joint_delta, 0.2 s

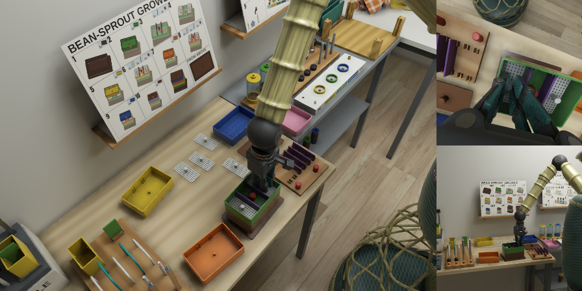R joints 131 8 33 118 -57 -35 96, 607 -10 896, 0 0 -100, 43 90 0, 12. Torso joints 641. Base. Camera 518 550 1767, 23 -59 -77, -96 -26 -8

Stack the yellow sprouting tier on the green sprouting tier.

R505503502501504495496500 B500500500
